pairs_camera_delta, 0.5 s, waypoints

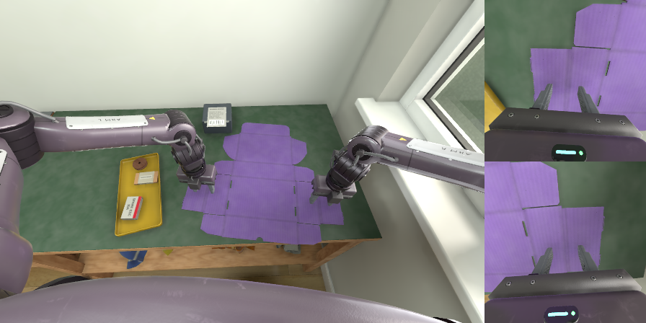R 262 130 696, -6 58 82, 99 11 -1, 50. L -132 94 720, 5 58 81, 99 7 -12, 50. Base. Head 6 54. Camera 672, 0 -58 -81

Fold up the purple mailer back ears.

R: position x=+34 y=-1 z=-3 | L: position x=-29 y=-5 z=+0 rotation rx=+0.0 ry=-0.2 rz=-0.2 | base forward=+0 left=+0 turn_left=+0.0
